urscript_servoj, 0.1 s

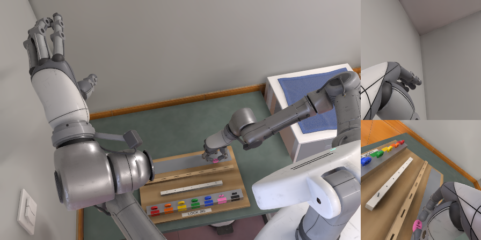R joints 45 67 -80 111 53 -26 13, 561 -255 41, 0 -1 -100, 59 81 -1, 7, tips 17 34 123, 19 67 123, 7 48 69, -11 45 62. L joints 83 10 15 137 17 -101 37, 504 146 853, 77 -62 -17, -35 -19 -92, 104, tips 9 10 133, 25 -112 135, 6 -113 135, -11 -113 131. Torso joints 811. Base. Camera -7 313 1235, 52 -39 -76, -66 -75 -8
servoj([0.7810, 1.1682, -1.3950, 1.9400, 0.9274, -0.4553, 0.2284]) # right
rq_move(238) # right
set_thumb([0.017, 0.034, 0.123]) # right
set_index([0.019, 0.067, 0.123]) # right
set_middle([0.007, 0.048, 0.069]) # right
set_ring([-0.011, 0.045, 0.062]) # right
servoj([1.4529, 0.1712, 0.2538, 2.3964, 0.3011, -1.7705, 0.6488]) # left
rq_move(0) # left
set_thumb([0.009, 0.010, 0.133]) # left
set_index([0.025, -0.112, 0.135]) # left
set_middle([0.006, -0.113, 0.135]) # left
set_ring([-0.011, -0.113, 0.131]) # left
set_torso([0.811])
set_base([0.000, 0.000, 0.0000])

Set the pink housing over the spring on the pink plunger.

servoj([1.0226, 1.1773, -1.6305, 1.9057, 1.4441, -0.3536, -0.3357]) # right
rq_move(255) # right
set_thumb([0.017, 0.039, 0.121]) # right
set_index([0.019, 0.062, 0.121]) # right
servoj([1.4526, 0.1709, 0.2540, 2.3983, 0.3022, -1.7721, 0.6491]) # left
set_base([0.000, 0.000, -0.0005])
